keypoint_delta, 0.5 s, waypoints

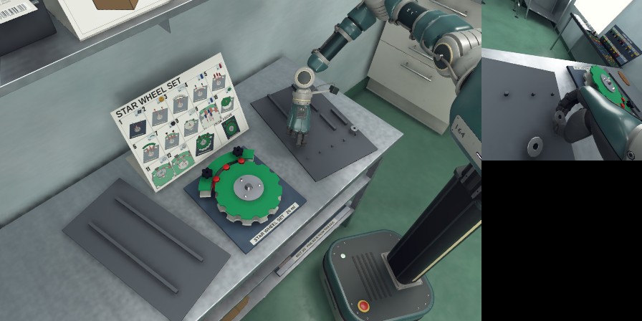R 215 1001 831, -1 100 0, -12 0 -99, 18, tips 15 30 124, 24 65 125, 6 63 125, -10 41 58, -22 41 53. Base. Camera 1812, 0 80 59, 100 -1 0

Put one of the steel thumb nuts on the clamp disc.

R461433446495499488510499516t501515496i499492498m500492497r500502498l500501499 B500499500
